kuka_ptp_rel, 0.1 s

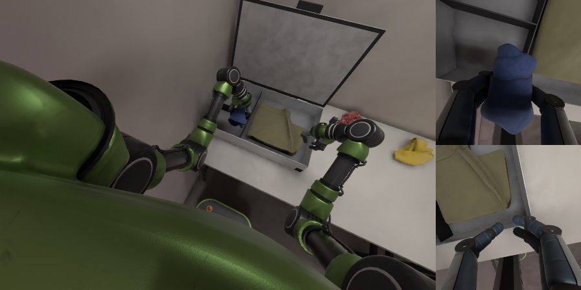R joints 6 13 112 43 -106 109, 557 -198 213, 18 0 -98, -17 -98 -3, 14, tips 0 -16 146, 12 15 146, -12 15 146. L joints 0 21 93 41 -104 112, 590 151 170, -1 0 -100, 14 -99 0, 22, tips 0 20 146, 12 -19 147, -12 -19 147. Torso joints 683. Base. Head 26 64. Camera 90 27 867, 39 19 -90, 44 -90 0

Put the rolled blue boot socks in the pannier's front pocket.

R: GRIP(14.3)
L: GRIP(19.0)
SET_base({forward 0.3, left 5.2, turn_left -0.01})
